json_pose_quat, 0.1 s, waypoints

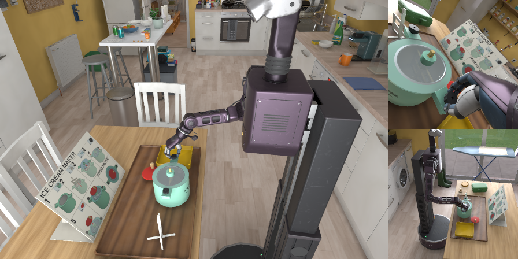R 429 -252 153, -1 -1 -100, 87 49 -1, 20, tips 12 23 104, 20 56 105, 5 56 105, -8 34 49, -18 33 44. Base. Camera 164 676 956, 14 -82 -56, -99 -16 -2
{"arm": {"position": [0.429, -0.252, 0.153], "rotation": [0.000, 0.503, 0.864, -0.007], "gripper": 0.020, "thumb": [0.012, 0.023, 0.104], "index": [0.020, 0.056, 0.105], "middle": [0.005, 0.056, 0.105], "ring": [-0.008, 0.034, 0.049], "little": [-0.018, 0.033, 0.044]}, "base": [0.000, 0.000, 0.000]}

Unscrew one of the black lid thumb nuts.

{"arm": {"position": [0.428, -0.252, 0.153], "rotation": [0.002, 0.047, 0.999, 0.000], "gripper": 0.006, "thumb": [0.013, 0.038, 0.100], "index": [0.019, 0.048, 0.103], "middle": [0.005, 0.048, 0.102], "ring": [-0.008, 0.034, 0.048], "little": [-0.018, 0.034, 0.043]}, "base": [0.000, 0.001, 0.000]}
